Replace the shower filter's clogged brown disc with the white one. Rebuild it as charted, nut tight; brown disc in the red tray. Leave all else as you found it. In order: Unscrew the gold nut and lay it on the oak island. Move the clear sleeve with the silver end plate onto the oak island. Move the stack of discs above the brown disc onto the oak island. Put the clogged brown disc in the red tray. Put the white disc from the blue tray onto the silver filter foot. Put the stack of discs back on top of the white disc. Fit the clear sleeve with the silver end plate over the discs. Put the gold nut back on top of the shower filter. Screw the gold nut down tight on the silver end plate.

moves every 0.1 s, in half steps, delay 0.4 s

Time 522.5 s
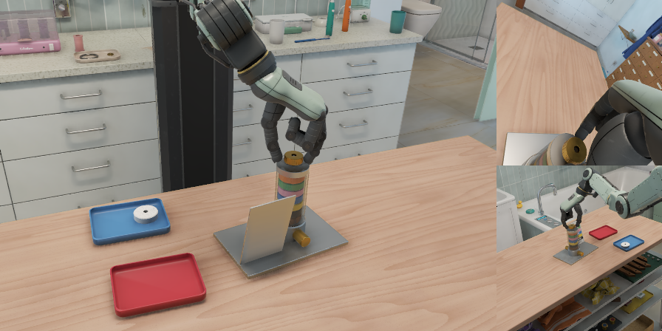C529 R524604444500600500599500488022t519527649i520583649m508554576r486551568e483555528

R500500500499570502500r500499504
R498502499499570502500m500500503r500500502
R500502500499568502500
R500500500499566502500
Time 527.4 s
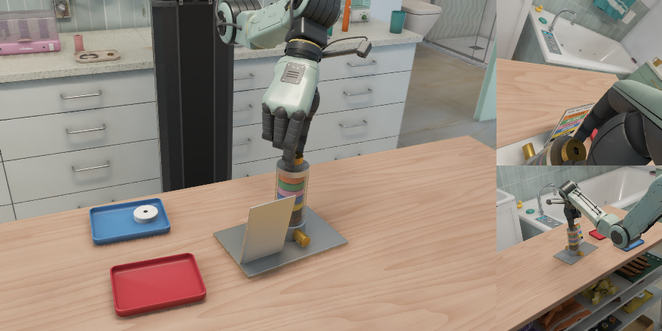C529 R523604444500600500466500406014t520532648i521576650m508553578r486550570e499571549

R499500502501430498500
R499500502501430498500
R500500500502430499500
R500500500502430499500
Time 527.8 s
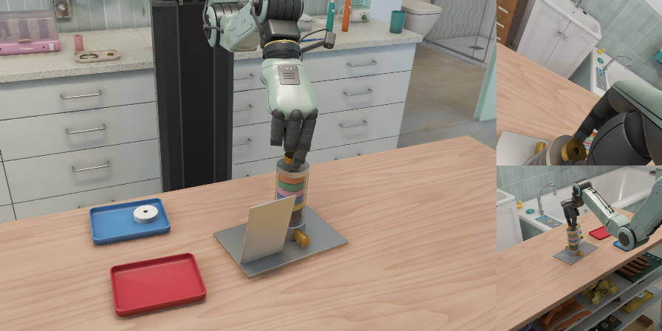C529 R524604444499600500520500402014t520532648i521576650m508554576r486551568e491575551

R499500502502428499500
R499500502502428499500
R498502499502426499500
R498500501502432499500
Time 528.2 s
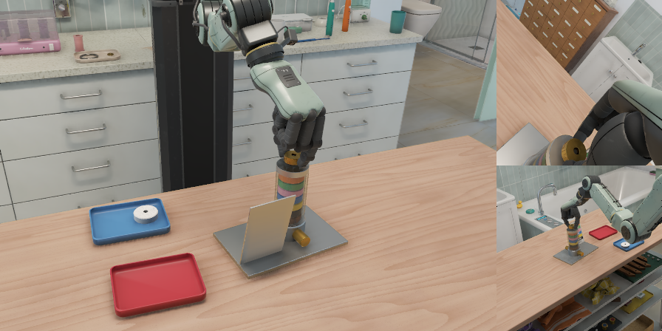C529 R524604444499600499568500426014t520532648i521576650m508554576r486551568e486572546

R498500501502444499500
R499500502504452499500
R499500502504454501500
R498500499502456501500
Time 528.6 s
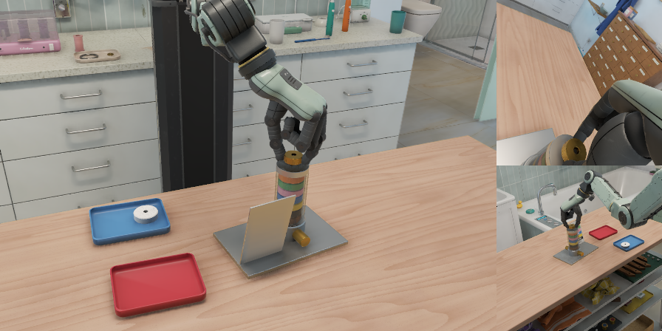C529 R524604444500600499596500473014t520532648i521576650m508554576r486551568e483562534

R498500499502462501500
R498500501502470501500
R499500502502482501500
hold
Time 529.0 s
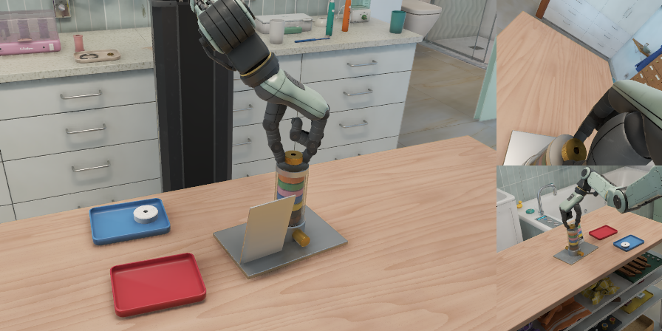C529 R524604444500600499599500510014t520532648i521576650m508554576r486551568e483549523

R499500502500498500500
hold
hold
Rt500511498i502488497m500500499r500501499
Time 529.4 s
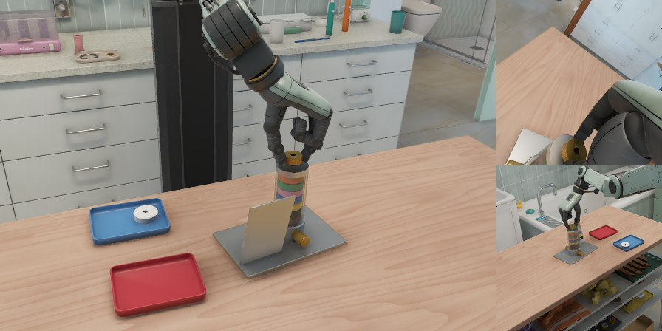C529 R524604444500600500596500529014t520532648i521576650m508554576r486551568e485536515

R498500499500502500500t500504499i501495499
R498500499500504500500t500499500i500501500m500500501r500499500
R498500499500506500500m500500501r500499501
R498502499500510500500t500499500
R498500499500518500500t500499500i500500499
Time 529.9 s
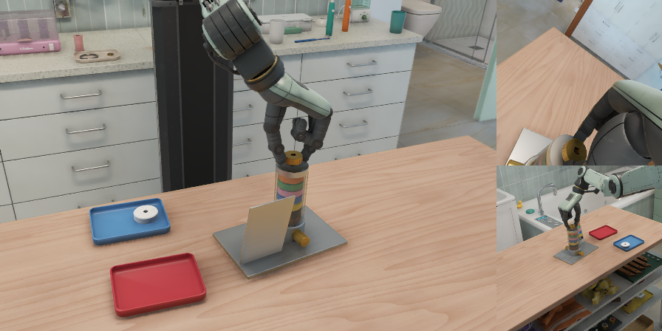C529 R524604444500600500596500529014t520532648i521576650m508554576r486551568e485536515

R498500499500530500500t500497500i499502500
R498500499500538500500t500496500i499504500
R500500500500542500500t500498500
R500500500500544500500
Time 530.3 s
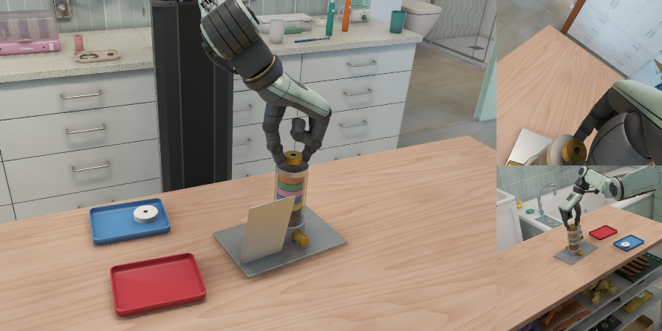C529 R524604444500600500597500524017t519530648i521578650m508554577r486551568e485539517

R500502500500548500500m500500501r500500501
R502502499500560500500i500502500m500499505r500499504
R502500501500570500500m500499508r500499506
R500500500499572502500m500499509r500498507
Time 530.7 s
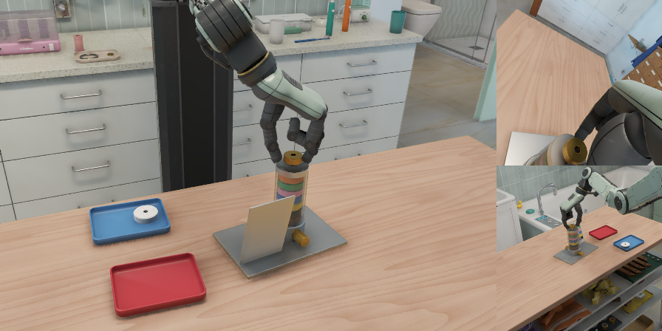C529 R523604444500600500600500497022t519527648i520582650m508554577r486551568e483552525

R498500499499572502500r500499506
R500500500498570499500m500499504r500499505
R500502500498570499500m499500503
R500502500499570502500
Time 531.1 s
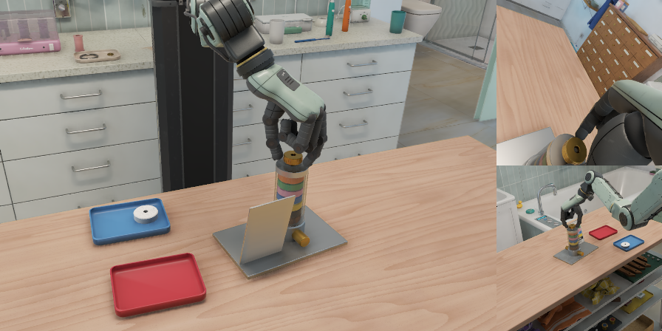C529 R523604444500600501589500453022t519527648i520584650m508553581r486550572e483565537

R500500500501570502500
R500500500499570502500
R500502500499570502500
R500502500501570502500
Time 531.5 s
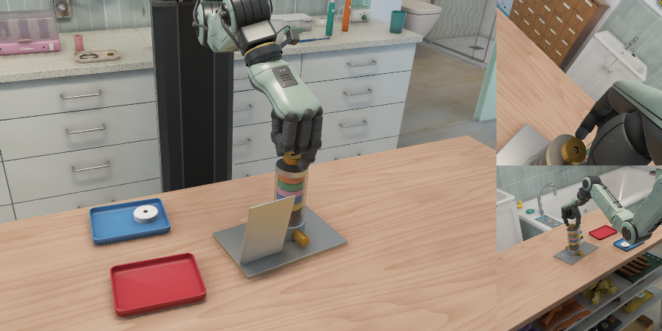C529 R523604444501600500551499414022t519527648i520585650m508552588r486548579e486573548

R500500500501570502500
R502502501501572502500
R502500501501574502500
R502500501501576502500
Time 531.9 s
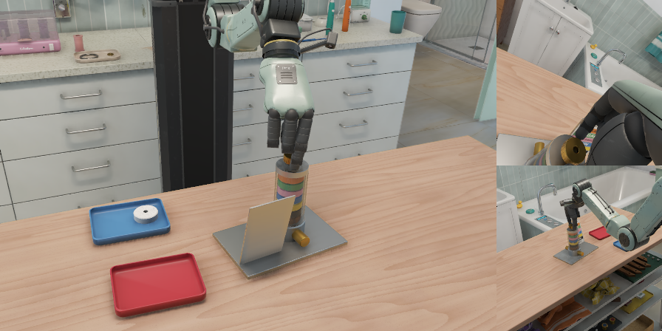C529 R523604444501600500499500400022t519527648i520585650m508552589r486548579e492575552

R500500500501576502500
R500500500501574502500
R501500502501566502500
R499500502502554501500
